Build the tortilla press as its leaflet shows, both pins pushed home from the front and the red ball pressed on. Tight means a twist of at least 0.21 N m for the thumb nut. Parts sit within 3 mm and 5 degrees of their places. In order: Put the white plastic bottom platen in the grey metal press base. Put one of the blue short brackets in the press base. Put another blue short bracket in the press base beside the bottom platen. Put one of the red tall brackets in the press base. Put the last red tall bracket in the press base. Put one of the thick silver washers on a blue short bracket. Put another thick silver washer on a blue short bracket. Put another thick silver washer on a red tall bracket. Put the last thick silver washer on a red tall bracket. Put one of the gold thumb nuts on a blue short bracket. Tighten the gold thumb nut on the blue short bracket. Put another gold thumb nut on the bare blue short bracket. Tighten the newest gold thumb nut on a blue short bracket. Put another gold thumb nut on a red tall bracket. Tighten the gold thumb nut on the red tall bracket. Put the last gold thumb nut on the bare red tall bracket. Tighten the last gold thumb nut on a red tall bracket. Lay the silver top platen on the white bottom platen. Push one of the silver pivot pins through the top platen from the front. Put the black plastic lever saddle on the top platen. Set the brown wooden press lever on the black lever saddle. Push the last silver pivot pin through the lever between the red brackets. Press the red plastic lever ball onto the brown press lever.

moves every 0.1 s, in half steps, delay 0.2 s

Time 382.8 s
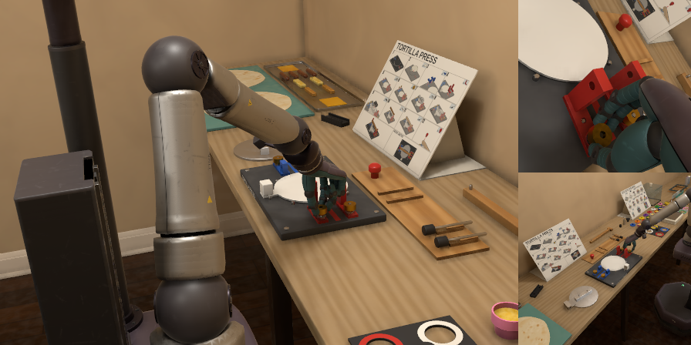C523 R525660571500600500565500576018t515530624i523564625m505564624r491540564l479539557e466560489

R502496499499618498500t502524491i499489496m501489496r499500497l500500498
R501496497501624497500t502521493i499491497m501491497l500500498
R501496497502624499500t501518494i499492497m501492497r500501497l500500498
R501496497502624499500t501516495i498494498m500493497l500501498
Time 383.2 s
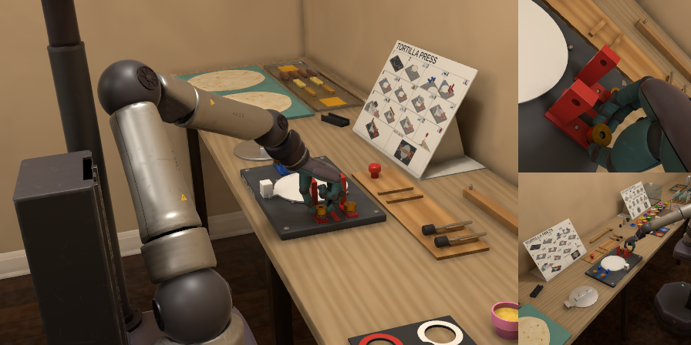C523 R525660571500600500596500527018t515530624i524563625m505564625r490540560l479540554e444572502

R501498497500596500500t501514496i499495498m500493497r500501498
R501498497498556501500r499501498
Ri499494498l500501499
Rt502517495i498493498m499492497r500501499
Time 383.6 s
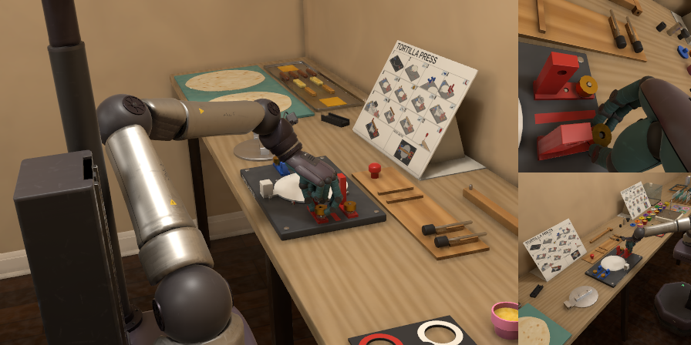C523 R525660572501600501591499458019t514530624i524564625m506565625r490541557l479540552e439589517

Rt503519494i498492498m499491497r500502499
Rt503517495i499493498m499492497r500501500
R500496496500504500500t501508498i500497499m500496499
R500496496500508500500t499499500i500501500m501501500r500499500
